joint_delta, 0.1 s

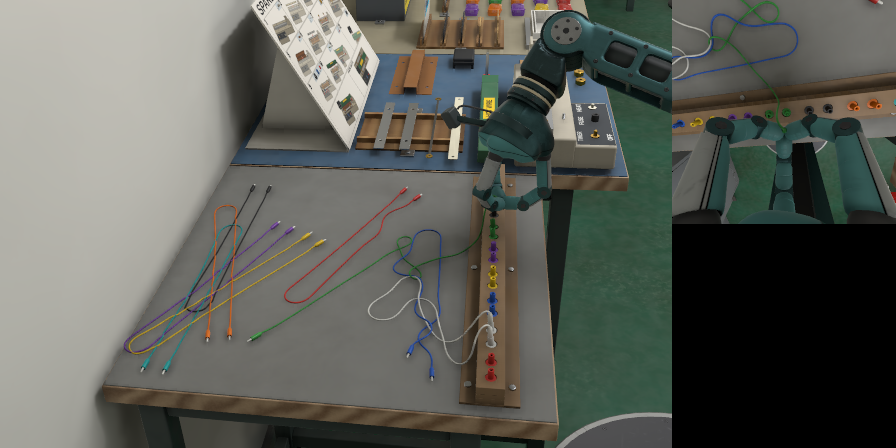R joints 24 -14 117 44 -86 107, 350 -20 62, 13 6 -99, -62 -78 -13, 0, tips 0 -9 135, 9 5 136, -5 3 135. Torso joints 759. Base. Camera 390 978 677, 16 -83 -54, -99 -16 -6

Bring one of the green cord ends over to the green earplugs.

R502474513508509387502t500514489i481489482m516491483
